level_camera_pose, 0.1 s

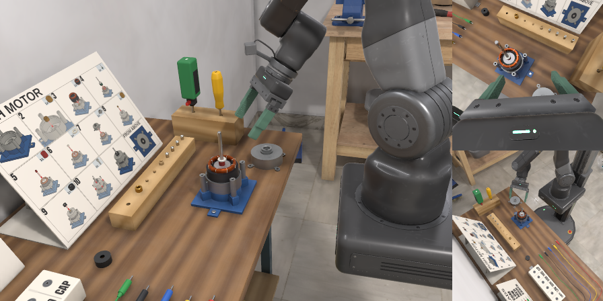R 17 435 828, -57 81 -15, -24 0 97, 100. Camera 579, -4 52 85, 100 7 0
R504609457443581485476500597100

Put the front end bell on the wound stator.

R511616465444581486475500597106
